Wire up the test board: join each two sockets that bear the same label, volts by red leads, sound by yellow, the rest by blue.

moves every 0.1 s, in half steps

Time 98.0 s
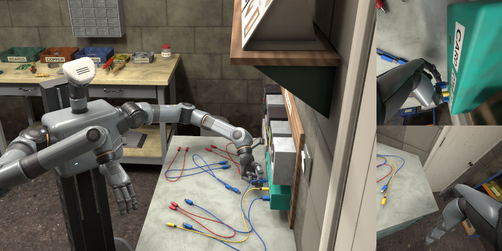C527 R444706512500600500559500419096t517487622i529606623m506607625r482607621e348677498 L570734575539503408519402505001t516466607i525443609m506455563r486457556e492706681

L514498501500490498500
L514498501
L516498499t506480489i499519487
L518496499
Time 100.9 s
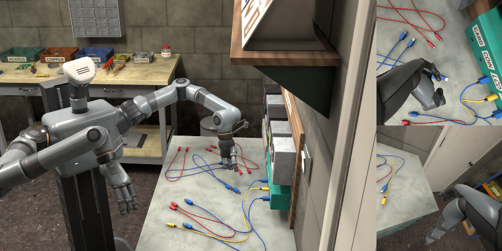C527 R444706512500600500559500419096t517487622i529606623m506607625r482607621e348677498 L545731590512561422494422438008t517471608i525436609m506456574r487460567e489677687

L510510495558544472500t500501500
L515508491554544470500
L509510491551546464500e516456445
L501518492547546459500e509472459
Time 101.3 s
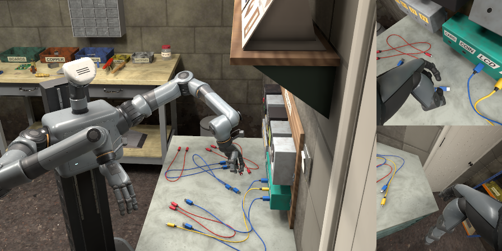C527 R444706512500600500559500419096t517487622i529606623m506607625r482607621e348677498 L547734589509585448453458423009t517471608i526436609m506456575r487460567e494664674

L486532495543546457500e506480466
L478548494537544459500e506478466
L486560495522528474500e507474456
L496562498509512489500e508474450
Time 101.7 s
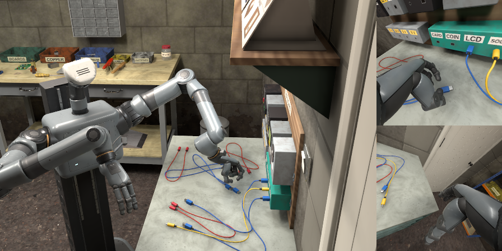C527 R444706512500600500559500419096t517487622i529606623m506607625r482607621e348678498 L544745589520591464427489432009t517471608i526436609m506456575r487460567e495659665

L502540500
hold
L500500502
hold
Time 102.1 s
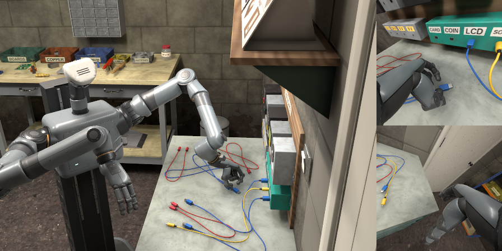C527 R444706512500600500559500419096t517487622i529606623m506607625r482607621e348678498 L545749589520591465427490433009t517471608i526436609m506456575r487460567e496657661

hold
hold
L500502500
L500506498500498500500
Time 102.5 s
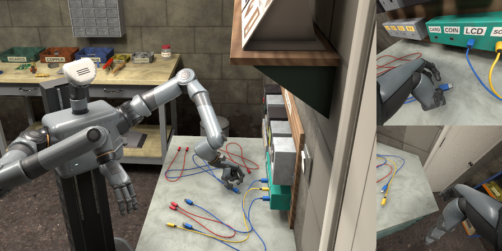C527 R444706512500600500559500419096t517487622i529606623m506607625r482607621e348678498 L545749589520591465427490433009t517471608i526436609m506456575r487460567e496657661

L502510498
L502512498498498502500
L502512498e501492484
L500510500500498500500e499488480
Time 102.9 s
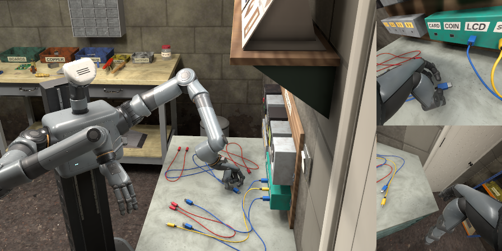C527 R444706512500600500559500419096t517487622i529606623m506607625r482607621e348677498 L545752589520591464428489432009t517471608i526436609m506456575r487460567e496656658

L500508498e499490482
L500508500e501496488
L500508500
L500510500
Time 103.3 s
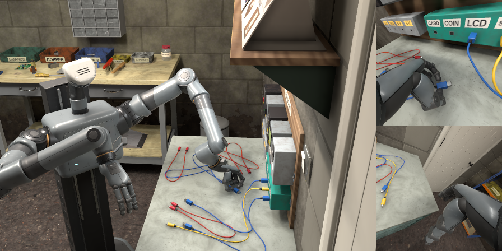C527 R444706512500600500559500419096t517487622i529606623m506607625r482607621e348677498 L545754588520591464428489431009t517471608i526436609m506456575r487460567e496655655

L500510500
L498508500
L500498500
L500498500
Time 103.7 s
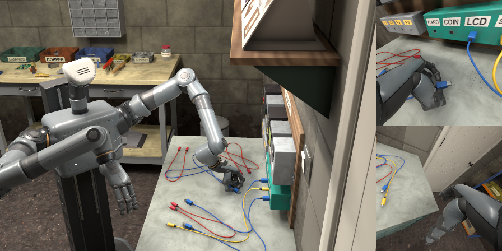C527 R444706512500600500559500419096t517487622i529606623m506607625r482607621e348677498 L545754588520591464428489431009t517472608i526436609m506456575r487460566e497655654

hold
hold
hold
hold
L498500500t500495500i500505500
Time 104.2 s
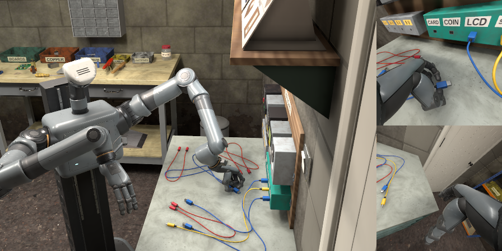C527 R444706512500600500559500419096t517487622i529606623m506607625r482607621e348677498 L545754588520591464428489431009t517471608i525436609m506456575r487460567e496655654

L496500500
Li500505500
Lt500502500i500501500
Lt501495497i500507496m500500499r500500499
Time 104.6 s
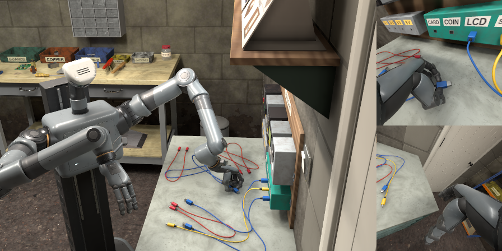C527 R444706512500600500559500419096t517487622i529606623m506607625r482607621e348677498 L545754588520591464428489431004t517469608i525440609m506456575r487460567e496654654

Lt502487493i499513491m500500497r500500497
Lt502484492i499515491
Lt501489495i499511494m500500497r500500497
Lt501494497i499507496m500500497r500500497
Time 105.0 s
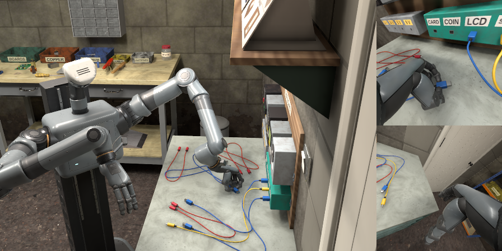C527 R444706512500600500559500419096t517487622i529606623m506607625r482607621e348677498 L545754588520591464428489431002t517467607i525441609m506456571r487460563e496654654

Lm500500497r500500497
Lm500500497r500500497
Lt502491498i499509496m500500497r500500497
L500494500
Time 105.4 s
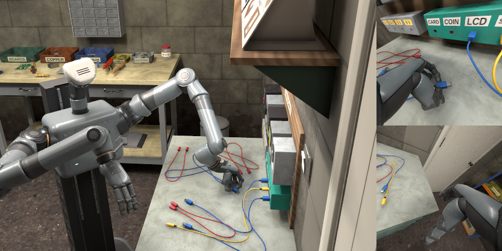C527 R444706512500600500559500419096t517487622i529606623m506607625r482607621e348677498 L545754588520591464428489431002t517467607i525441609m506456567r487460559e496654654

L500468504t502491497m500500497r500499498
L497442512
L494432526496502506500t502491496i499510494m500499498r500499499
L491436535491504511500t502489495i499512493m500499498r500499499e483602629
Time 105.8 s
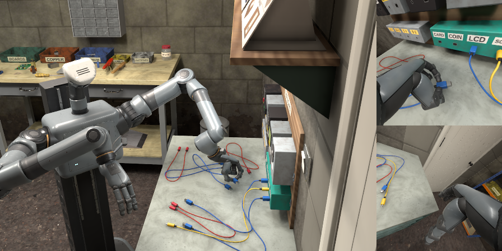C527 R444706512500600500559500419096t517487622i529606623m506607625r482607621e348677498 L544742592517591462428485432002t517467607i525441609m506456565r487459558e495660668

L491440543489504515500t503486494i499514491r500499499e474616612
L492432562487502519500t503484492i499516489r500499499e454618603
L486422581482502523500t504482491i499518488e439612590
L484412587480502523500t504481490i499519487
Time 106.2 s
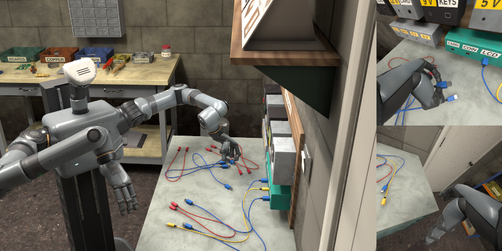C527 R444706512500600500559500419096t517487622i529606623m506607625r482607621e348678498 L541729603504588453430469436002t517467607i525441609m506455563r486458557e486685692

L484402583478502520500t504480490i499520487
L489392565475502514500
L497382542473500506500
L503374520476500498500
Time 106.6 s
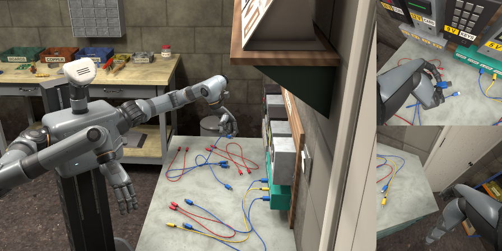C527 R444706512500600500559500419096t517487622i529606623m506607625r482607621e348678498 L539705617495578438433451444002t517467608i525442610m506455563r486458556e478696698

L506370504476500492500
L506370498477500488500
L504372500479500486500
L499374508481502483500
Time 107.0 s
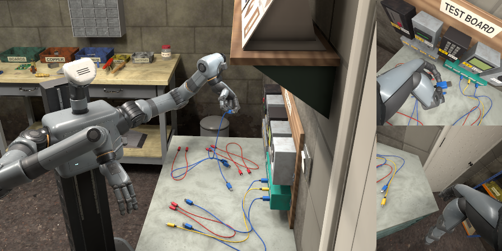C527 R444706512500600500559500419096t517487622i529606623m506607625r482607621e348678498 L540673617501565424428448454002t517467608i525442610m506455563r486458556e483692695

L493374514481502481500
L484376521483500481500
L480380527485502481500
L478386524487502481500
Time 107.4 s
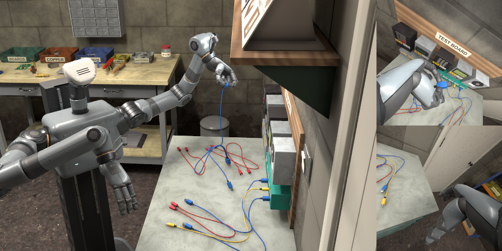C527 R444706512500600500559500419096t517487622i529606623m506607625r482607621e348677498 L537649622507556418421453461002t517467608i525442610m506455563r486458556e487686691

L480394521489502481500
L483406515491502481500e505464490
L485418509491500483500i498520485
L487428507491500485500
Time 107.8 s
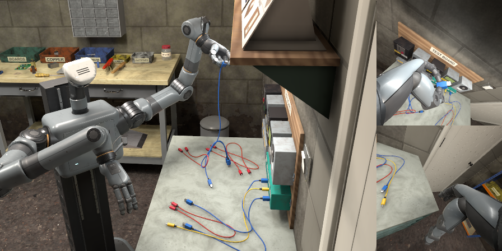C527 R444706512500600500559500419096t517487622i529606623m506607625r482607621e348677498 L533626625514547413415462465002t517467608i525442610m506455563r486458556e488678688

L490432505493502485500
L490430503493502485500
L490426503491500485500
L490418505491500487500
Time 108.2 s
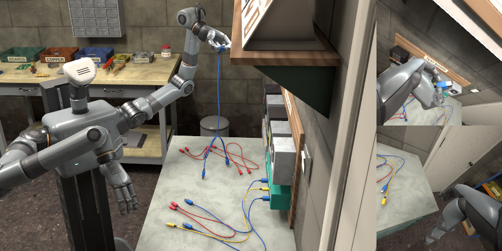C527 R444706512500600500559500419096t517487622i529606623m506607625r482607621e348677498 L531610626518540410410469468002t517467608i525442610m506455563r486458556e489670684

L492406505491500489500
L494408504491502491500
L496420502492500495500
L500448502494500498500
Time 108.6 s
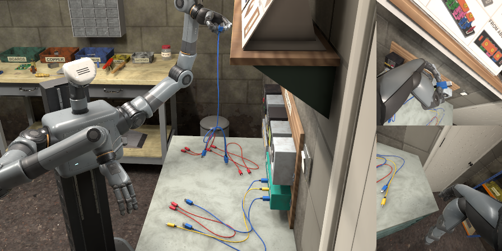C527 R444706512500600500559500419096t517487622i529606623m506607625r482607621e348677498 L530591627518535408409471471002t517467608i525442610m506455563r486458556e489657677

L500478500
hold
hold
hold
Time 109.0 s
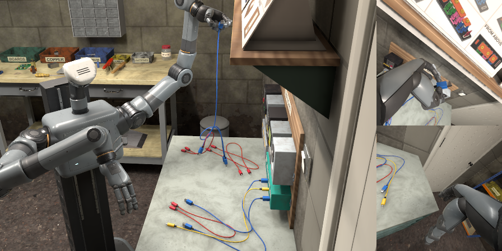C527 R444706512500600500559500419096t517487622i529606623m506607625r482607621e348677498 L530590627518534408409471471002t517467608i525442610m506455563r486458556e488655676

hold
hold
hold
hold
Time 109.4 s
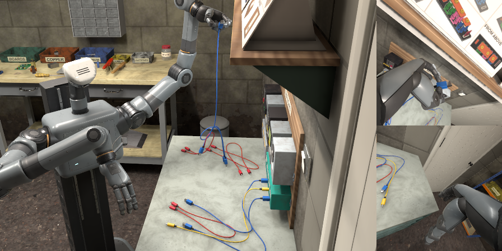C527 R444706512500600500559500419096t517487622i529606623m506607625r482607621e348677498 L530590627519534408409471471002t517467608i525442610m506455563r486458556e488655676

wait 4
L500500500
hold
hold
hold
L498500498
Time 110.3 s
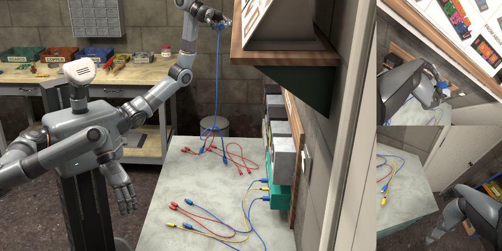C527 R444706512500600500559500419096t517487622i529606623m506607625r482607621e348677498 L530590627519534408409471471002t517467608i525442610m506455563r486458556e488655676

hold
hold
L500498498
hold
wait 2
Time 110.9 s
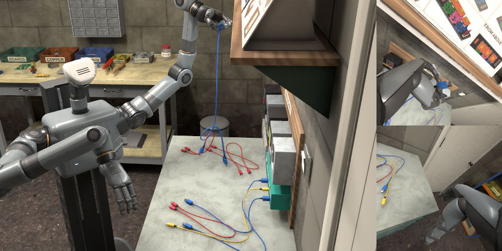C527 R444706512500600500559500419096t517487622i529606623m506607625r482607621e348677498 L530590627519534408409471471002t517467608i525442610m506455563r486458556e488655676

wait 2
L498500498
hold
Le498498500
L498498500e498498498
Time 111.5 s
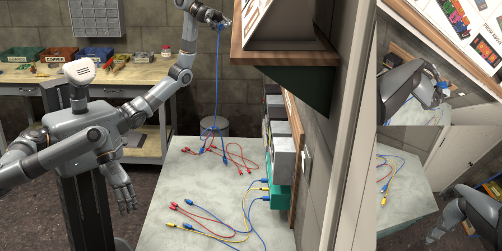C527 R444706512500600500559500419096t517487622i529606623m506607625r482607621e348677498 L530590626519534408409471471002t517467608i525442610m506455563r486458556e488655676

Le485494517
Le474490528
Le459486541
Lt505481490i499521484e455486545
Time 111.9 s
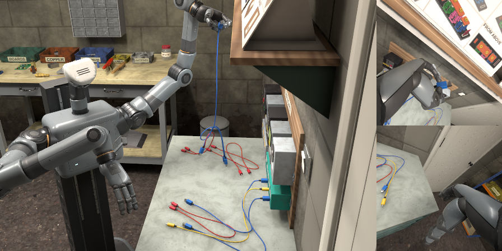C527 R444706512500600500559500419096t517487622i529606623m506607625r482607621e348678498 L530590626519534408409471471002t517467608i525442610m506455563r486458556e488655676

Le452486547
Le452486547
Le452484547
Le452484547
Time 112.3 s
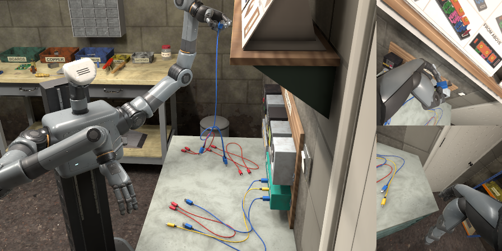C527 R444706512500600500559500419096t517487622i529606623m506607625r482607621e348678498 L530590626519534408409471471002t518467608i525442610m506455563r486458556e488655676

hold
hold
hold
L500500498
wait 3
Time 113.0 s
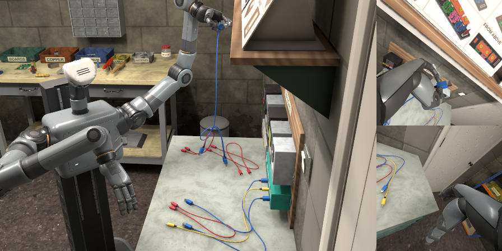C527 R444706512500600500559500419096t517487622i529606623m506607625r482607621e348678498 L530590626519534408409471471002t518467608i525442610m506455563r486458556e488655676

hold
L500500498502502500500
hold
hold
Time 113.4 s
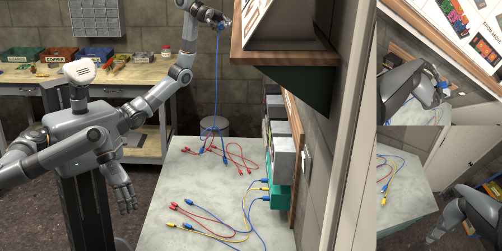C527 R444706512500600500559500419096t517487622i529606623m506607625r482607621e348678498 L530590626518534408408471472002t518467608i525442610m506455563r486458556e488655676

L498498500
hold
L498498500
hold
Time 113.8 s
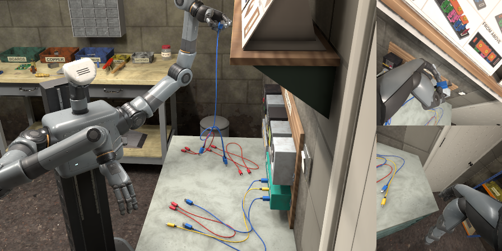C527 R444706512500600500559500419096t517487622i529606623m506607625r482607621e348678498 L530590626518534408408471472002t518467608i525442610m506455563r486458556e488655676

L498500498e493500508
Le495500510
hold
L500498500e493498512
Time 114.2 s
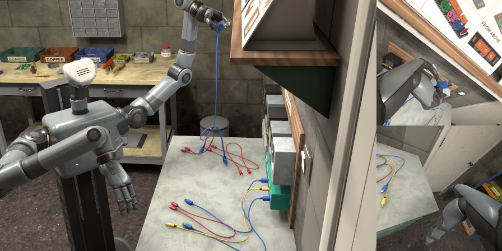C527 R444706512500600500559500419096t517487622i529606623m506607625r482607621e348678498 L529590626518534408408472471002t518467608i525442610m506455563r486458556e488655676

L500498500500500500500e491496513
Le489498515
Le485498517
L502502502e478496520
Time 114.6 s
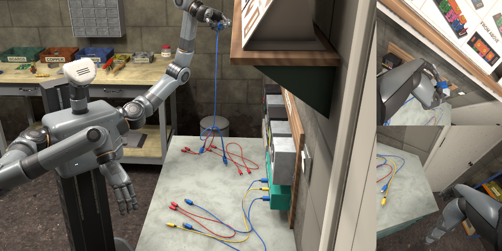C527 R444706512500600500559500419096t517487622i529606623m506607625r482607621e348678498 L530590626518534408408472471002t518467608i525442610m506455563r486458556e486654679

Le470492524
L500500500e462488527
L494502494498502500500e466494524
L476504474488504501500e493514516
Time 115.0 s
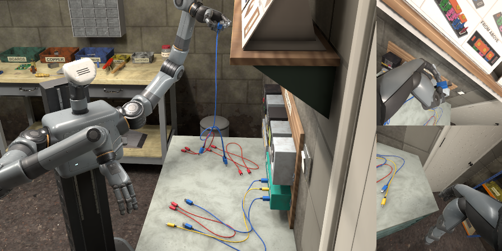C527 R444706512500600500559500419096t517487622i529606623m506607625r482607621e348678498 L529590626518533407408471472002t518467608i525442610m506455563r486458556e479652684

L456508449476508502500e503530518
L439514425466512506500e486534531
L428522415455516511500e475540538
L422528408449516518500e473544538
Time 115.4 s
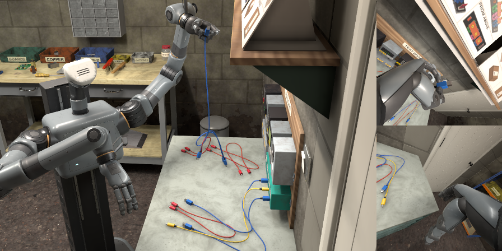C527 R444706512500600500559500419096t517487622i529606623m506607625r482607621e348678498 L515593609508505400409460491002t517467608i525442610m506455563r486458556e476659690

L426534408450516522500
L445550424460512525500
L464560443470506524500
L481554464483502517500e481526517
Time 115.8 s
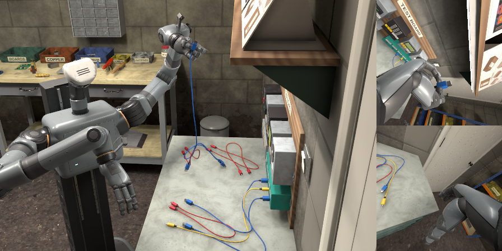C527 R444706512500600500559500419096t517487622i529606623m506607625r482607621e348678498 L504603594503478403417445510002t517467608i525442610m506455563r486458556e469667697

L491544481493500512500e498522506
L499538488497498510500t504482492i499519485e500516504
L501538488499496510500t503487495i499515489r500499499e502514502
L503540486501496510500t502492497i499511492m500499499e504512500
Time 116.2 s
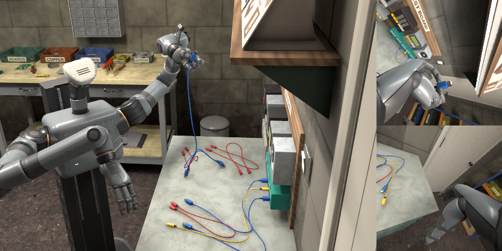C527 R444706512500600500559500419096t517487622i529606623m506607625r482607621e348677498 L504612591506476403422439510002t517468608i525442609m506455563r486457556e469671698

L509546483503496512500e500506500
L518564473507492519500e496494500
L527580458510488525500m500501500r500500501
L535586438510486527500
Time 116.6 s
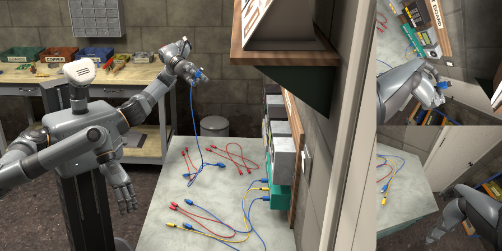C527 R444706512500600500559500419096t517487622i529606623m506607625r482607621e348678498 L509626583516482403432427502003t517468608i525442609m506455563r486457556e469670698

L542586423510486527500t503490496i499512492
L550580413512484527500t503487495i499513491m500500501
L556574416516480525500t503485494i499515489
L564576426522478522500t504483493i499517488
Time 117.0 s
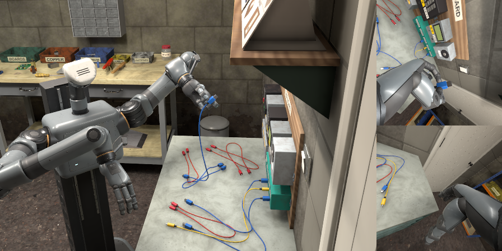C527 R444706512500600500559500419096t517487622i529606623m506607625r482607621e348678498 L520644565531497405447416485003t517468608i525442609m506455563r486457556e481660687

L572582443527476518500t504481492i499518487
L579586466531474516500t504480490i498520485
L579588484535474517500
L576594500539474517500t504480490
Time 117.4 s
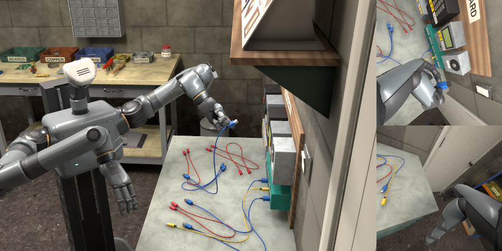C527 R444706512500600500559500419096t517487622i529606623m506607625r482607621e348678498 L536662558544521413461417461002t517468608i525442609m506455564r486457556e496660670

L567600511543474517500
L552604524547474517500
L536606535549476520500e523508454
L519608547549480520500e515504465
